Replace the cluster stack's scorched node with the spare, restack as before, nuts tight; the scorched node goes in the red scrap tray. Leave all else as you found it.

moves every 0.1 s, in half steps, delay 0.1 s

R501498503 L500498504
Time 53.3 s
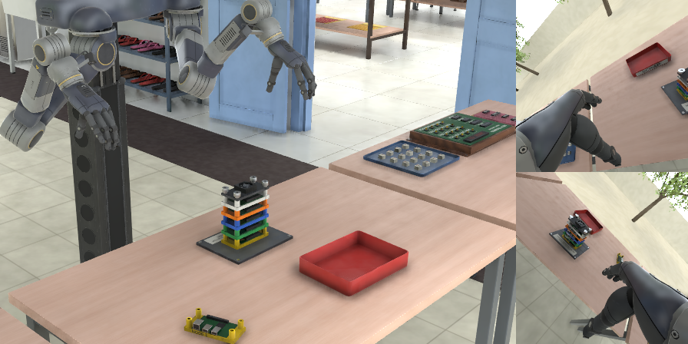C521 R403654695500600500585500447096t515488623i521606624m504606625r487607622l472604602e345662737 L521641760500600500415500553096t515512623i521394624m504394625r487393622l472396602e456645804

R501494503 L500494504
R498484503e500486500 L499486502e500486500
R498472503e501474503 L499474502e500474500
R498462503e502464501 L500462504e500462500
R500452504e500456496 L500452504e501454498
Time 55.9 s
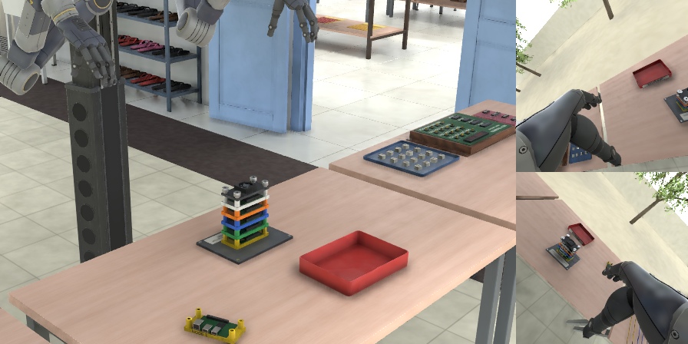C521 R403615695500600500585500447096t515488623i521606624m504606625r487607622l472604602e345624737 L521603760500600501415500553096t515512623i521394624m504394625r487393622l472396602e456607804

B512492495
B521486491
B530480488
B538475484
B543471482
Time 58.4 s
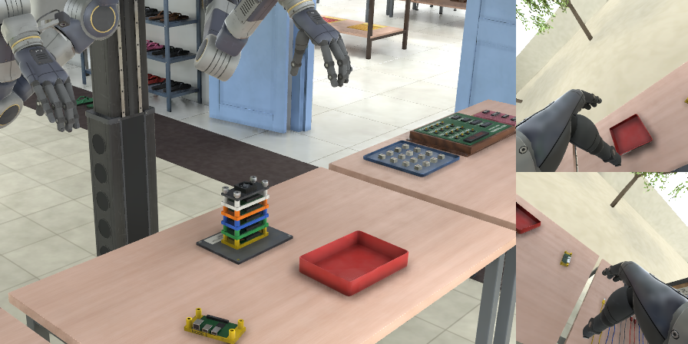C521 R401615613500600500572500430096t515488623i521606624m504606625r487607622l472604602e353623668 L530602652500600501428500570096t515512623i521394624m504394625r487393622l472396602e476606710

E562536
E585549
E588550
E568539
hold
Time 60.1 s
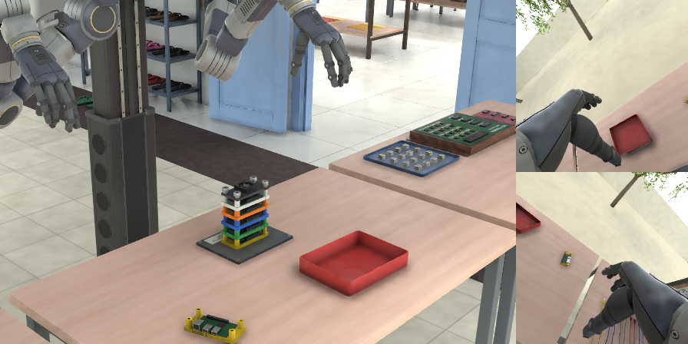C521 R401614614500600500572500430096t515488623i523605624m505606625r487563614l474577609e353624668 L530602652500600500428500570096t515512623i521394624m504394625r487393622l472396602e476606709

Rl502489465
Rr500500492l500501484
hold
Rr500500499
Rl500500499 Li501500500r500508501l500501501
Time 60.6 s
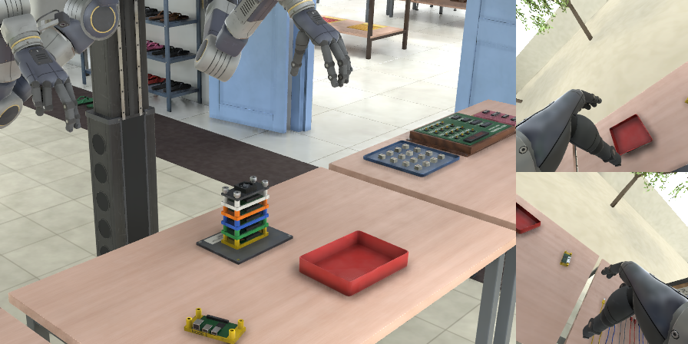C521 R401614614500600500572500430096t515488623i524605624m506606625r490540567l479539561e353624668 L530602652500600500428500570096t515512623i521394624m504394625r487393622l472396602e476606709

Li502500500m501500500r500538496l502520507
Li502500500m502500500r502562471l505552498
Lr502551451l507561471
Lr503523453l505538452
Ll502511465
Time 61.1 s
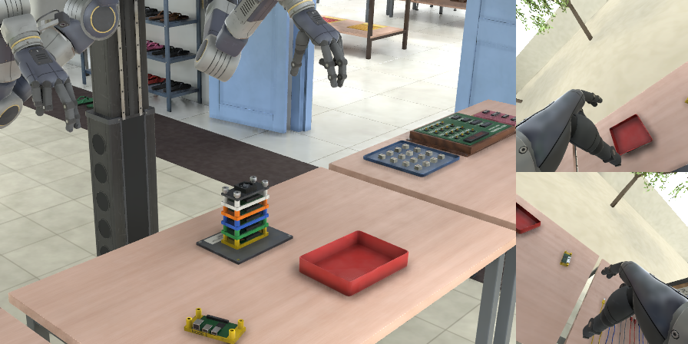C521 R401614614500600500572500430096t515488623i524605624m506606625r490540566l478539560e353624668 L530602652500600500428500570096t515512623i523394624m506394625r490459582l478459587e476606709

Ll500499484
Lr500500498
Lr500500499
L503500503500500497500l500500499
L508500503499498493500
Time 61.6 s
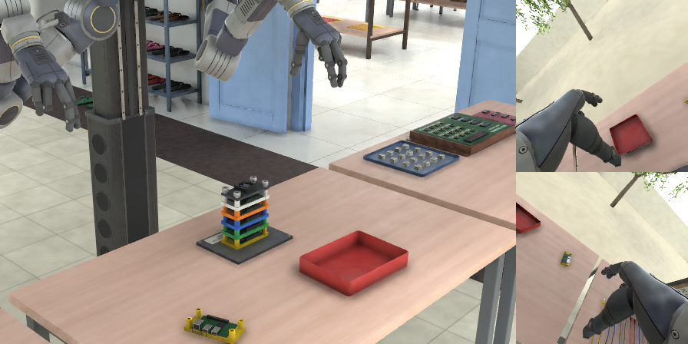C521 R401614614500600500572500430096t515488623i524605624m506606625r490540566l478539560e353624668 L530602652500600500428500570096t515512623i523394624m506394625r490460567l479461560e476606709

L514502503500496489500
L518502502500496483500
L521502499499496479500e513524510
L523502497499494473500e517532514
L524502496498494469500e514536517
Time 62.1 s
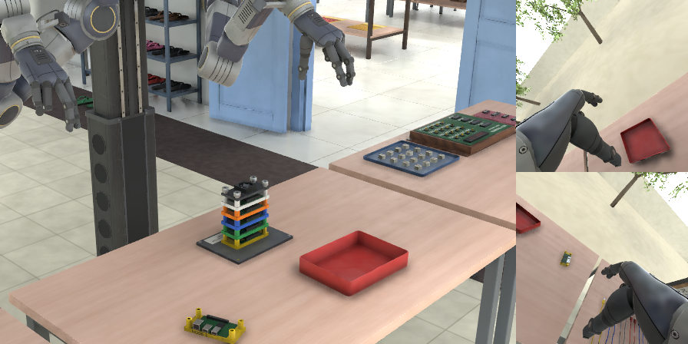C521 R401614614500600500572500430096t515488623i524605624m506606625r490540566l478539560e353623668 L536603651516599501427511567096t515512623i523394624m506394625r490460566l478461560e477610711

L524502493498498466500e514538520
L521502490498500460500e515542524
L514500486498502458500e517546529
L503502480498506455500e517548531
L492504474496512453500e518550538
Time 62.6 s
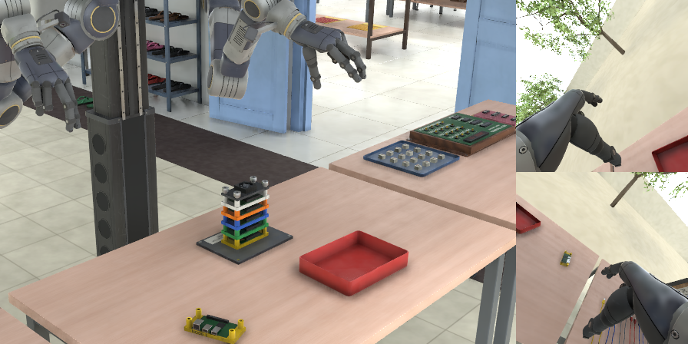C521 R401615614500600500572500430096t515488623i524605624m506606625r490540566l478539560e353624668 L542603647550587499435538566096t515512623i523394624m506394625r490460566l478461560e481622717

L478508469496518450500e518550544
L462510464496524450500e518548547
L447514460496532453500e521546547
L433512457496538456500e525540546
L424508454495542457500e528530543
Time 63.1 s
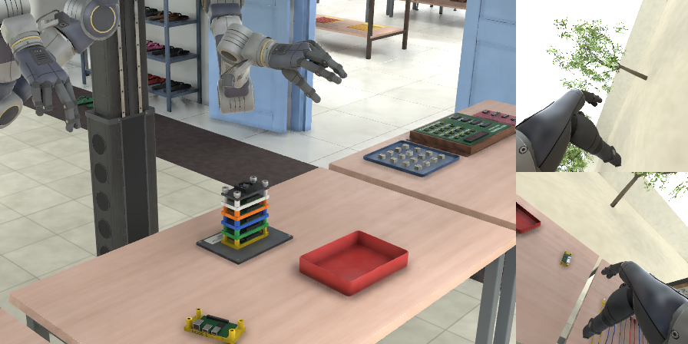C521 R401615614500600500572500430096t515488623i524605624m506606625r490540566l478539560e353624668 L535605637579559484470560574096t515512623i523394624m506394625r490460566l478461560e486635729

L417498452493546459500e535520536
L417488455493550459500e542510529
L423478461493552459500e552500522
L430470468495554460500e563490516
L437470475496554459500e573480515
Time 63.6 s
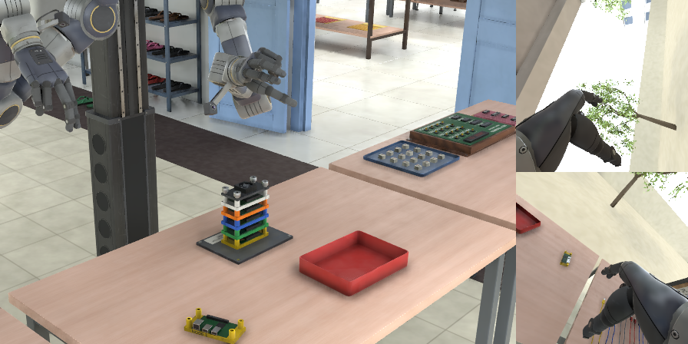C521 R401615614500600500572500430096t515488623i524605624m506606625r490540566l478539560e353623668 L511601622578521441535563569096t515512623i523394624m506394625r490460566l478461560e497640738

L445480487498552458500e579472518
L452500499501552458500e580468525
L456524512508550459500
L463548528512550461500
L475572544516550465500
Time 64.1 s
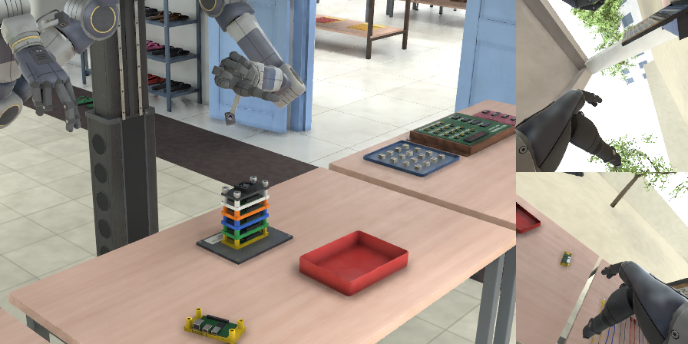C521 R401614614500600500572500430096t515488623i524605624m506606625r490540566l478539560e353624668 L494602619544499410583538541096t515512623i523394624m506394625r490460566l478461560e517633745

L485592559522548468500
L498606575526544472500e567456560
L509616592530542479500e561454566
L517618609531542486500e553454569
L518616622537540492500e546452567
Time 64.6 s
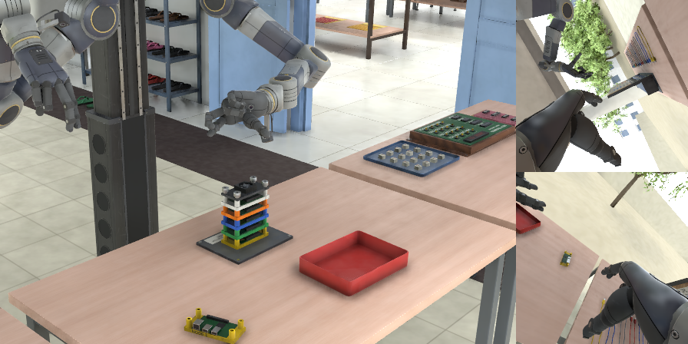C521 R401614614500600500572500430096t515488623i524605624m506606625r490540566l478539560e353624668 L490628635507511401599511508096t515512623i523394624m506394625r490460566l478461560e535624762

L518612633541538496500e540448559
L514606643551540501500e538440544
R500498503 L512596644564538502500e535430519
L514578629574534498500
L518554599572528491500
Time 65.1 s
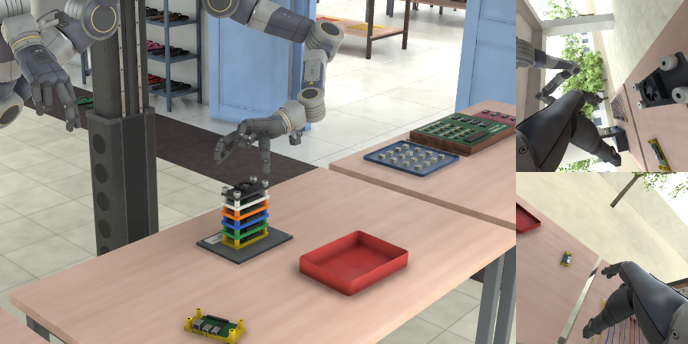C521 R401614614500600500572500430096t515488623i524605624m506606625r490540566l478539560e353624668 L492663677470557424595515474096t515512623i523394624m506394625r490460566l478461560e545610776

L522532565565520484500e514424439
L523514541557512478500e504436435
L525502526550508477500e498442441
L525494517541506477500e492448440
L522490512534502475500e489454446
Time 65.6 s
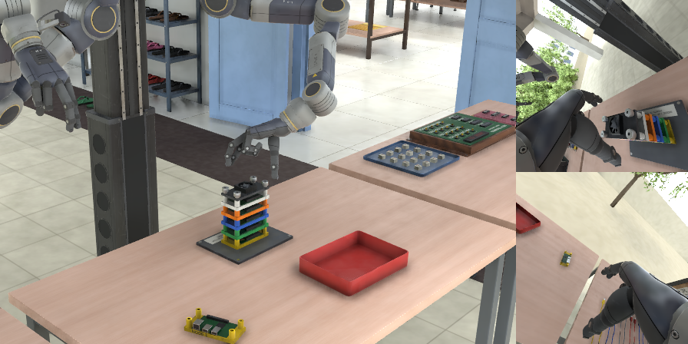C521 R401615614500600500572500430096t515488623i524605624m506606625r490540566l478539560e353624668 L498671693474592471594516470096t515512623i523394624m506394625r490460566l478461560e548591763

L521488505530500476500e488460456
L518486502524500479500
L516484502519498482500
L513486502514498483500
L510490502512498486500
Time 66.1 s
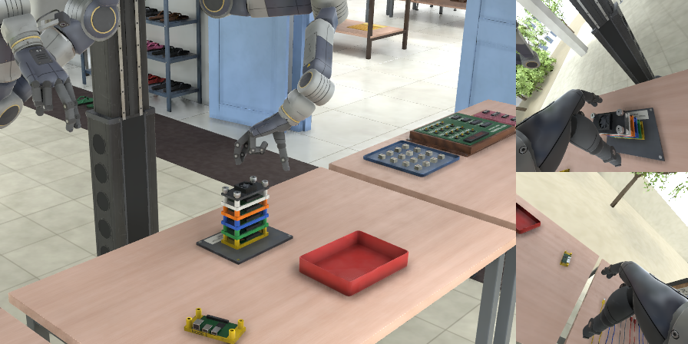C521 R401614614500600500572500430096t515488623i524605624m506606625r490540566l478539560e353624667 L504668695494600495596505473096t515512623i523394624m506394625r490460566l478461560e545580751

L507492502509498492500
L504494501504500496500
hold
hold
L500498503500500500500
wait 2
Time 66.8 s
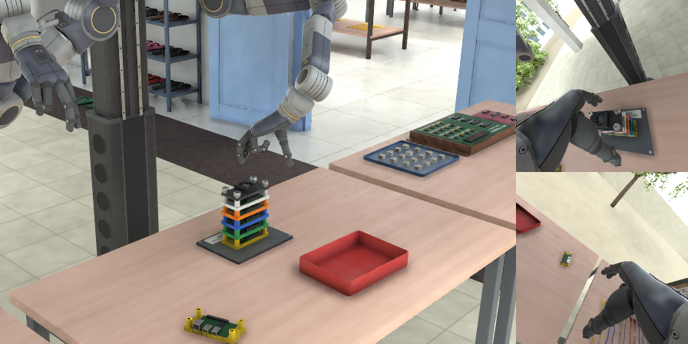C521 R401614614500600500572500430096t515488623i524605624m506606625r490540566l478539560e353624667 L506666695500600500596500473096t515512623i523394624m506394625r490460566l478461560e543576748

R504504501501502501500
R513512499506506500500
R524522496510512502500e507500493 L500500503
R534536495514518503500e506496492 Le501508501
R544548494517522506500e510498487
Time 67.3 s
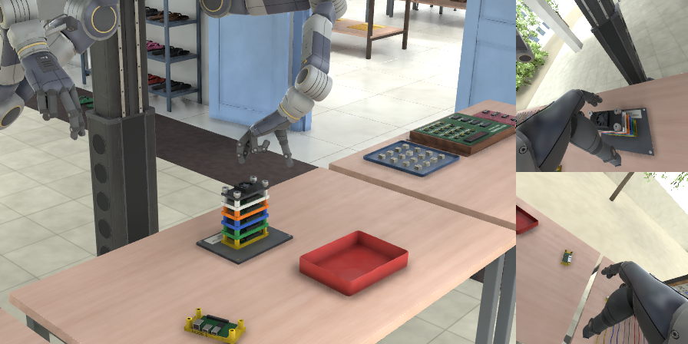C521 R404618613499600506567505426096t515488623i524605624m506606625r490540566l478539560e354624667 L506666694500600500596500473096t515512623i523394624m506394625r490460566l478461560e543576748

R552558494517528509500e516500482
R561566497515532510500e517500480
R566576500513534510500e519500479
R569582505508534511500e522500476
R569586511504534513500e526500475
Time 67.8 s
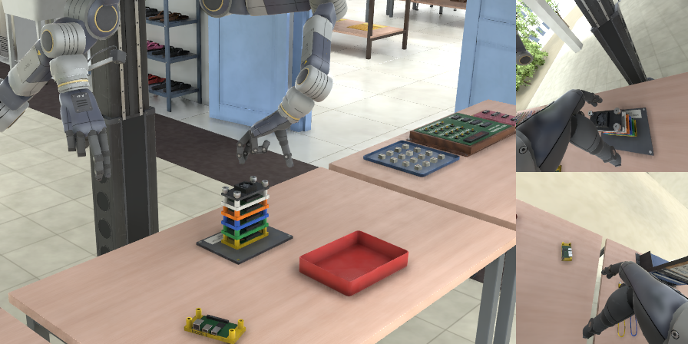C521 R420637611494597522542522412096t515488623i524605624m506606625r490540566l478539560e358623662 L506667694500600500596500473096t515512623i523394624m506394625r490460566l478461560e544577748

R569588517498534513500e527498474
R569588522493532510500e529498475
R566586528487526507500e531498475
R562580535484522504500e531498475
R557574539482518501500e533498476
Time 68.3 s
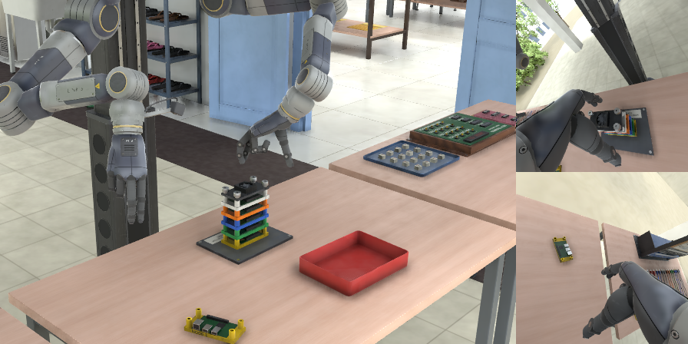C521 R439662616491598519514521403096t515488623i524605624m506606625r490540566l478539560e365623656 L506666694500600500596500473096t515512623i523394624m506394625r490460566l478461560e544577748

R550568540482512498500e531498478
R545560543483508494500e530500482
R538550542485506493500e527500485
R532540539489502491500e524498485
R526532533492500491500e520500489
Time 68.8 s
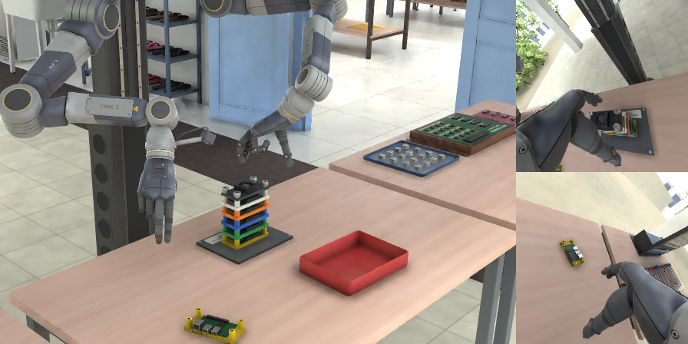C521 R452679626495600505506505400096t515488623i524605624m506606625r490540566l478539560e373623650 L506666695500600500596500473096t515512623i523394624m506394625r490460566l478461560e544577748

R517524526493500493500e516500493
R510514519494500494500e511498494
R504506510
hold
hold
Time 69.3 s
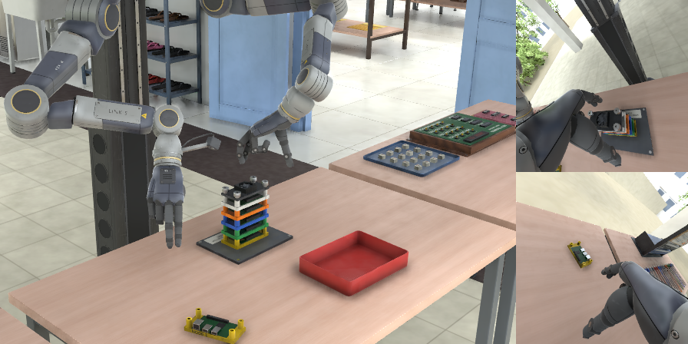C521 R456684631500600500506500400096t515488623i524605624m506606625r490540566l478539560e376623648 L506666695500600500596500473096t515512623i523394624m506394625r490460566l478461560e544577748

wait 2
R499498504
R497498506
hold
R500498503
R500498503
hold
L500500503500508500500t500493501i500511501m500508500
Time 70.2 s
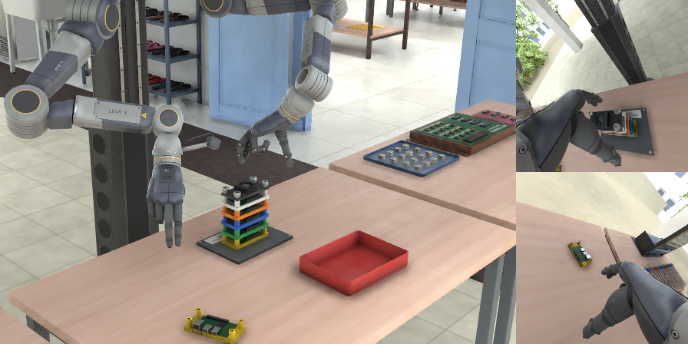C521 R455683631500600500506500400096t515488623i524605624m506606625r490540566l478539560e376623649 L506666695500600500596500473096t515512623i523394624m506394625r490460566l478461560e544577748

L500504503500526500500t500488501i500515501m500512500
L497508503500552500500t500487501i500513500m500512500
L497512503499576499500t500488500i501511500m500512500
L497514503499592499500t500487500i501512500m500512500
L499516501500600500500t500488500i500512500m500512500
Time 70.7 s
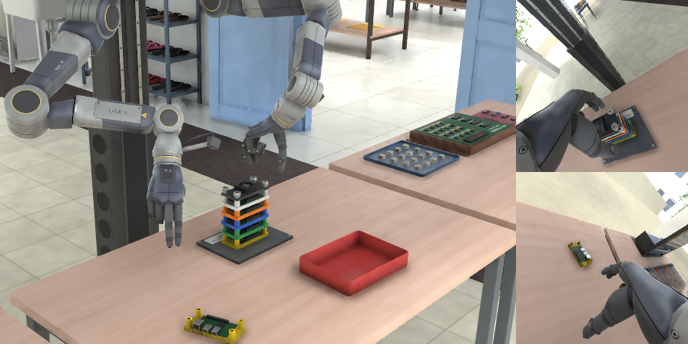C521 R456683631500600500506500400096t515488623i524605624m506606625r490540566l478539560e376623649 L506669695500600499574500433068t515495624i524414625m506411625r490460566l478461560e539579740

L500516503501602499500t500488500i500512500m500512500
L499516504500604497500t500490500i500512500m500512500
L499516504500604500500t500491500i500511500m500512500
L499516504500602500500t500491500i500505500m500507500
L500514503500594500500t500492500i500503500m500505500
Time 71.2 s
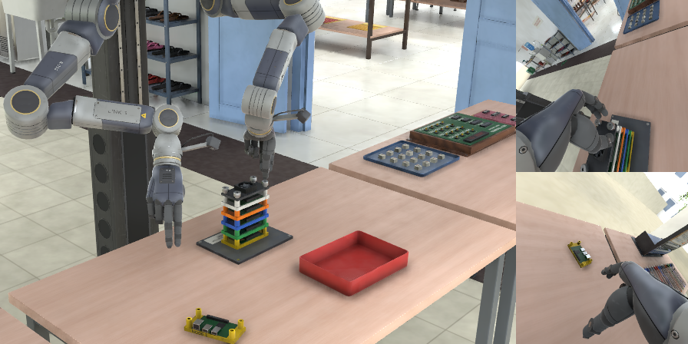C521 R455683631500600500506500400096t515488623i524605624m506606625r490540566l478539560e376623649 L506673695500600500486500401032t515478625i524433626m506430625r490460566l478461560e526579725

L500512503500582500500t500496500m500503500e487496490
L500508506500566500500i500502500e497502497
L499506504500546500500t501492498i499505499m500505499r500500498l501500498e499500499
L500504503499526499500t500499500i499500500m500501500r500500499l501500500
L500502503499510499500i500498500
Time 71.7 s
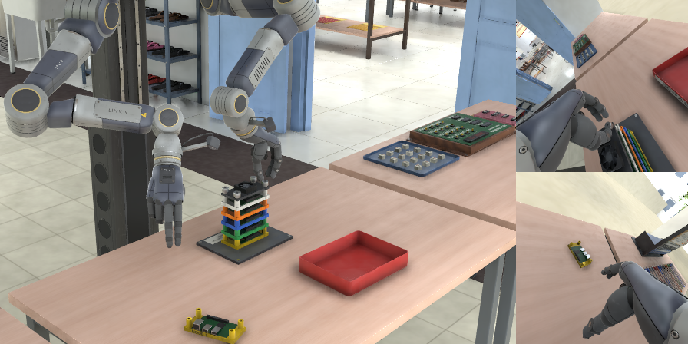C521 R455683631500600500506500400096t515488623i524605624m506606625r490540566l478539560e376622649 L506676695500600500432500427020t515471624i524437625m506435625r490460566l479461560e523578722

Lr500500501
hold
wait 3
L500498506
hold
L500498506
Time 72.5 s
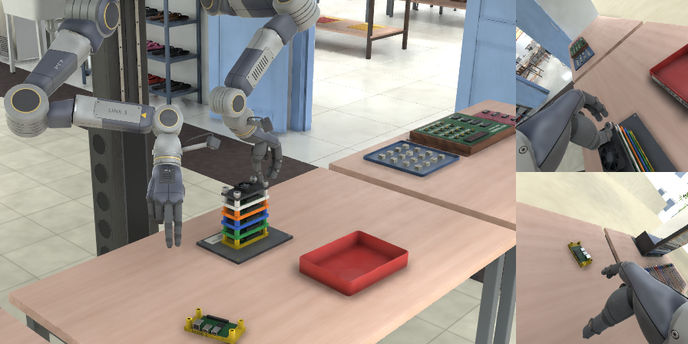C521 R455683631500600500506500400096t515488623i524605624m506606625r490540566l478539560e376622649 L506676695501600500429500430022t515472625i524435625m506435625r490460566l479461560e523577721

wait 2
L500500503
L500504503
L497508503
L497510503
L500510503
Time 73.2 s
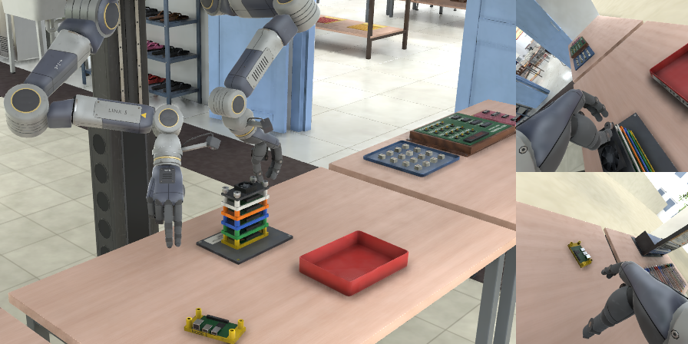C521 R455683631500600500506500400096t515488623i524605624m506606625r490540566l478539560e376622649 L506677695500600500429500430022t515472625i524435625m506435625r490460566l479461560e523578721

L500510503
L500510503e504516504
L500510503e504520504
L500510503e503514503
L500512503499502501500e503514503
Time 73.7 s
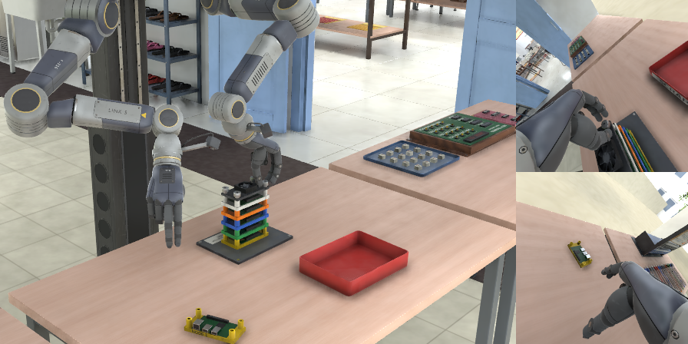C521 R455683631500600500506500400096t515488623i524605624m506606625r490540566l478539560e376622649 L506680695501600500429500430022t515472625i524435625m506435625r490460566l479461560e523582722

L499512504e504516504
L501498504500500500500e499500499
R501500501 L501498504e496496496
Re503498500 Le496498496
hold
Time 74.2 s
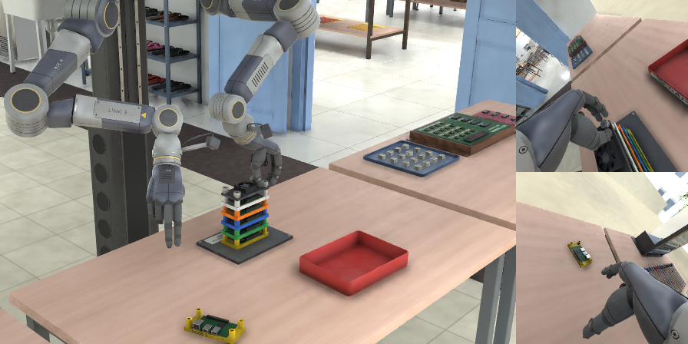C521 R455684631500600500506500400096t515488623i524605624m506606625r490540566l478539560e376623649 L506681695500600499428500430022t515472624i524435625m506435625r490460566l479461560e523582722

hold
hold
L500498506501498501500t500494500i500505500m500505500
L499496504501496501500
L500496503501496499500t500494500i500505500m500505500
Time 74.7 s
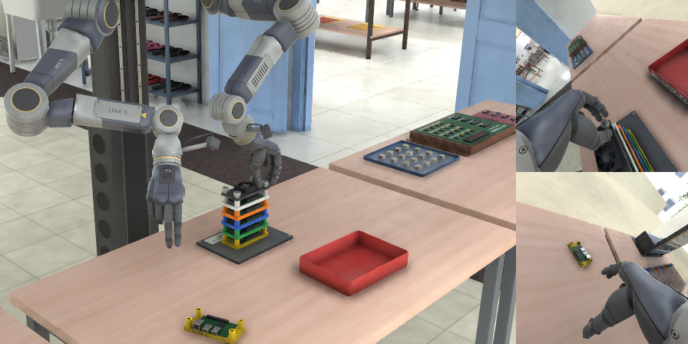C521 R455684631500600500506500400096t515488623i524605624m506606625r490540566l478539560e376622649 L505681696500600500429500430020t515471625i524436625m506436625r490460566l479461560e523582722

L500496503501496499500t500500499i500505500m500505500
L501498504500490500500i500505500m500505500
L501498504499480501500i500501500m500506500
L500498503500444500500t500493499i499502499m500501499l500500499
L499500501500408500500t501485497i499504498m500503497r500500497l500500498
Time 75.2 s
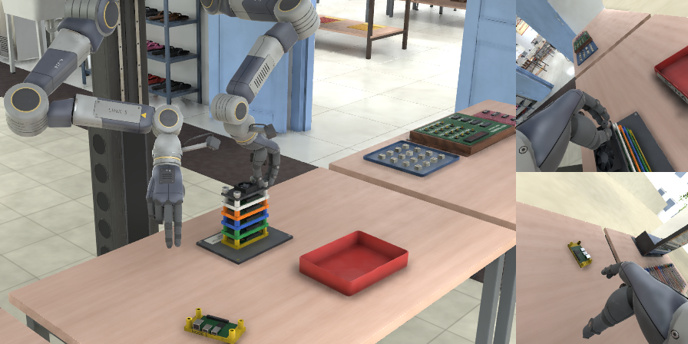C521 R455683631500600500506500400096t515488623i524605624m506606625r490540566l478539560e376622649 L505680696500600500436500423013t515470624i524442626m506444626r490460566l479461560e524583722

L501500501500392500500t502481494i499507497m500505496l500500497
L501500504500388500500t504482494i499508497m500507496r500500497
L501500504500388500500i498508497r500500497l501500497
L501498507500388500500r500500497
L501498507499388499500t505484495r500500497l501499498
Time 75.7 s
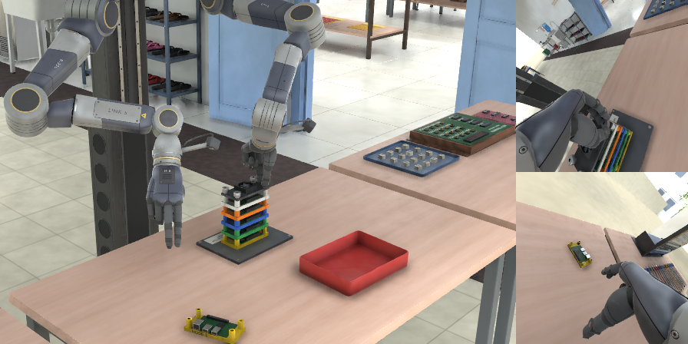C521 R455684631500600500506500400096t515488623i524605624m506606625r490540566l478539560e376622649 L505680695500600501517501401008t513466624i524443625m506443625r490460563l479461557e530591729

L500500506500388500500r500500497l500500498
L501500504500386500500
L501498507500386500500r499499498l500500498
L501498507499388499500
L500500506499388499500
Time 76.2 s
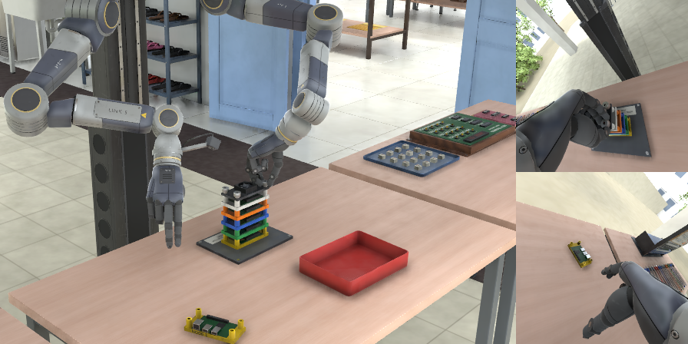C521 R455683631500600500506500400096t515488623i524605624m506606625r490540566l478539560e376622649 L505680695500600501597500478008t513466624i524443625m506443625r490460558l479461553e544594751

L500500506499388499500t506484495r500499499l500499499
L500498506499390499500
L500498506499406501500
L497500506499424501500i498510497r500499499l500499499
L493500507500432500500
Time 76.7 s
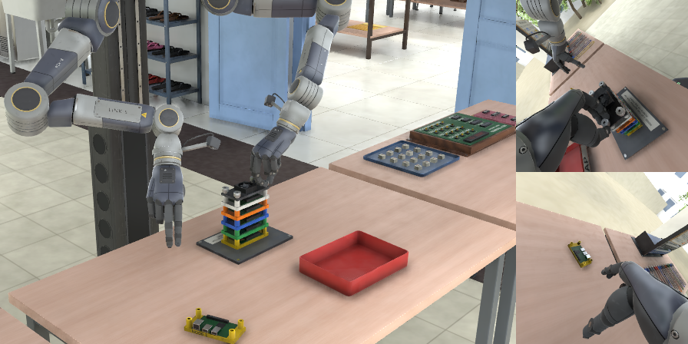C521 R455683631500600500506500400096t515488623i524605624m506606625r490540566l478539560e376622649 L506680695500600501571499570008t515465624i524441625m506443625r490459557l478459552e550585770

L493498504497448500500e466394399
L496498504497470500500e478452449
L497498506500482497500e492488483
L497498506500484497500
L497500506500484500500
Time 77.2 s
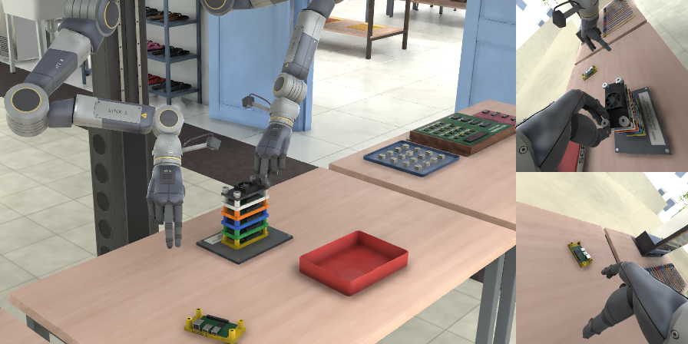C521 R456684631500600500506500400096t515488623i524605624m506606625r490540566l478539560e376622649 L506680695499600500537500593008t516466624i524442626m506444624r490458556l478459551e545566755

L497500506500484500500e499500496
L497500506501484499500
L497500506501486499500e499502496
L497500506500486500500
L497500506500484500500
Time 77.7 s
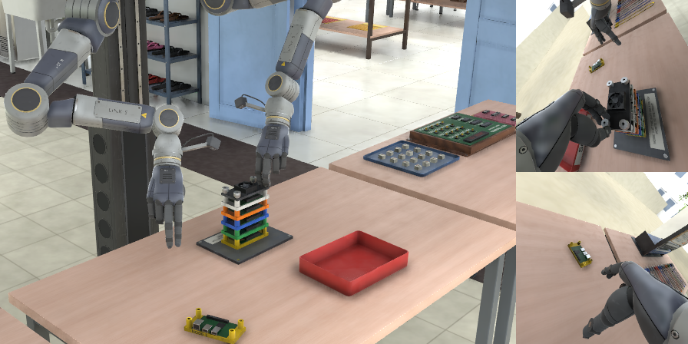C521 R455684631500600500506500400096t515488623i524605624m506606625r490540566l478539560e376622649 L506680695500600500521499598008t516466624i524442626m506444624r490458556l478459551e544566753

L499500504500484500500
L499500504500484500500e500506497
L496500504500484500500
L497500503500480500500e503514500
L497498503500450500500t503484495i498510496m499506498r500499499e513548516
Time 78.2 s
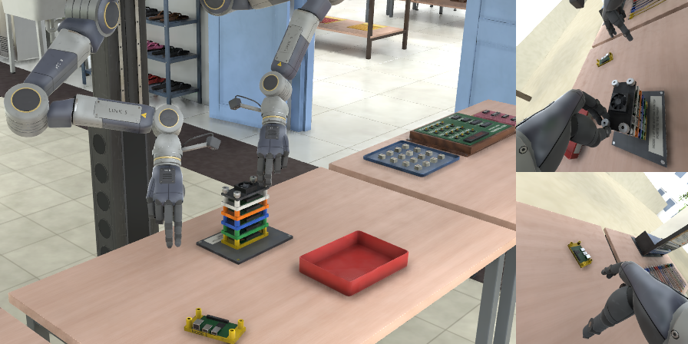C521 R455683631500600500506500400096t515488623i524605624m506606625r490540566l478539560e376622649 L506680695500600500507500600008t516466624i524442626m506444625r490458556l478459551e544567752

L497498503500414500500e514586517
L497500503500396500500
L500500503501388499500e479596462
L499500501501386499500e465590447
L500500500500386497500e458586449
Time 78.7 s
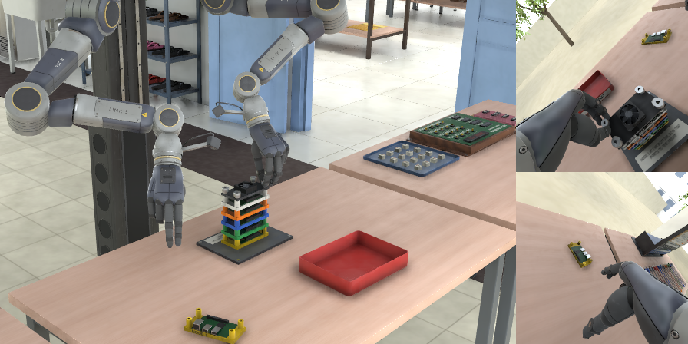C521 R456683631500600500506500400096t515488623i524605624m506606625r490540566l478539560e376622649 L505680696499600500443499582008t515466624i524442625m505444625r490457556l478459551e545587751

L500500503500390497500e454570450
L500500503500396497500e454556456
L500500503501430499500
L500500503500472500500
Lt502486495i498509497m500504498
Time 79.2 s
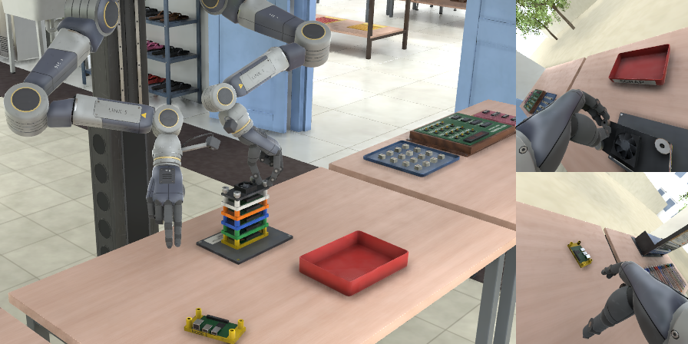C521 R455683631500600500506500400096t515488623i524605624m506606625r490540566l478539560e376622649 L505680696500600501400500497008t516466624i524442625m505445625r490457556l478459551e534604740

Lt502485495
Lt502486495
Lt501494498i499504498m500502499
L501500501500502500500t500501500i500499500m500499500
L501500501500508500500t500502500i500498500m500498500
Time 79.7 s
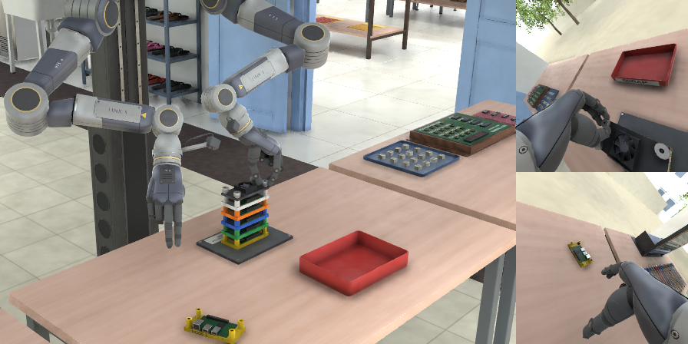C521 R455683631500600500506500400096t515488623i524605624m506606625r490540566l478539560e376622649 L505680696500600501400500491009t515467624i524441625m505444625r490457556l478459551e534605740

L500500503499518499500t500503500i500497500m500497500
L501500501499550499500t500503500i500496500m500496500e521466510
L501498501500588500500t500504500i500495500m500493500r500501504l500500502
L500498503500606500500t500502500r500501503l500501503e543428539
L499498504499610501500i499498500m501496500r500502506l501502506e542416546
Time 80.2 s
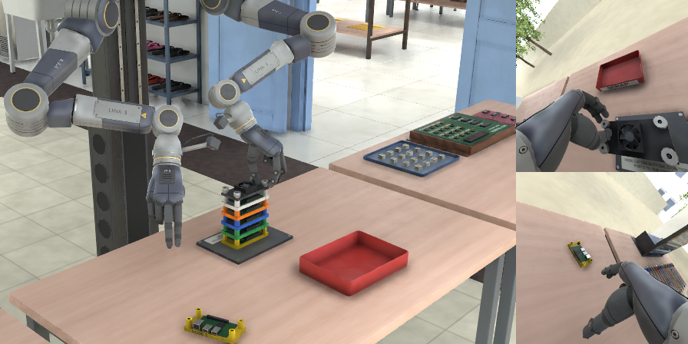C521 R455684631500600500506500400096t515488623i524605624m506606625r490540566l478539560e376622649 L506680695500600500404500530018t515471624i524437625m505439625r490457557l478459551e538598743

L500498506500612503500r500501504l500501503e543438576
L499500504501612501500r500500504l500500502e543458595
L500498503499612501500r500500503l500500502
L500498500497612500500
L500498500499612501500r500500502
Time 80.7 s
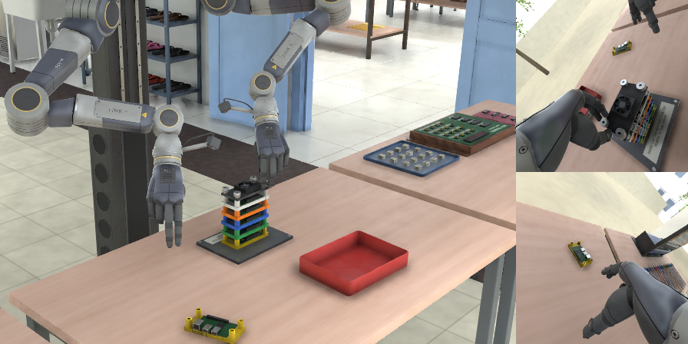C521 R456683631500600500506500400096t515488623i524605624m506606625r490540566l478539560e376622649 L505680696500600501479499598022t515472624i523435625m506435625r490459564l478460557e548581760

L500498497500612503500r500500502l501500501
L500496497499612501500r500501501l501500501
L499496499499612501500e484494457
L497496500500612503500l500501501e493534470
L500498503501612501500e499566479
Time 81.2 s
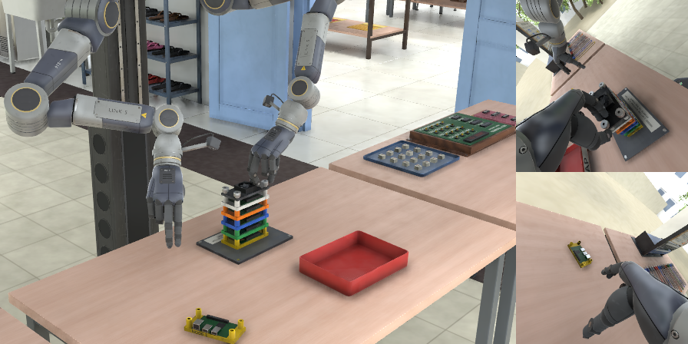C521 R455683631500600500506500400096t515488623i524605624m506606625r490540566l478539560e376622649 L505680695500600500582500557022t515472624i523435625m506436625r490460566l479460559e545567753

Re501500499 L497502506501612501500m500498501l500500501e496586479
L500502503500612500500m500497502e479574456
L500500503501612499500
L496500501501612499500m500499500
L494498500500612500500m500501499e445522420
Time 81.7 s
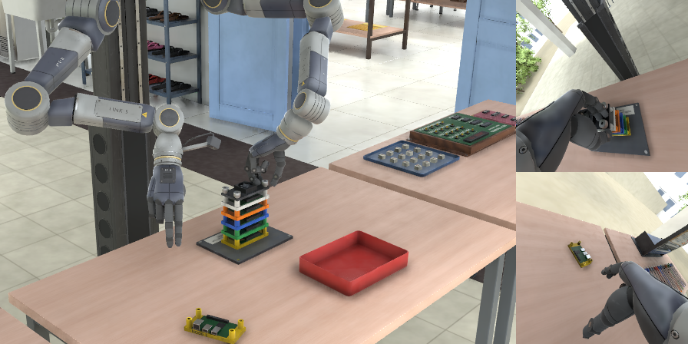C521 R456683631500600500506500400096t515488623i524605624m506606625r490540566l478539560e376621649 L506680696500600500590500456023t515472624i523435625m506434626r490460566l479461560e541583742

L494498500500612500500
L497500506500612500500
L498502507500614500500m501497501
L499502504500614500500m501497501e460502461
L497500503500612500500m500499501
